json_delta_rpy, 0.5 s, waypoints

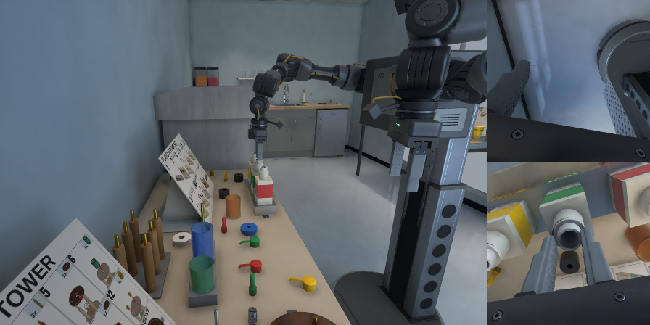R 598 -116 194, 0 0 -100, 7 100 0, 26. L 418 462 300, 0 0 -100, -33 -94 0, 78. Base. Camera 807 912 486, -13 -95 -29, -99 14 -1

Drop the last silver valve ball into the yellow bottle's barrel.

{"right": {"position": {"x": -0.2, "y": 0.1, "z": 23.1}, "grip": 0.28}, "left": {"position": {"x": -0.1, "y": 0.1, "z": 0.0}}}
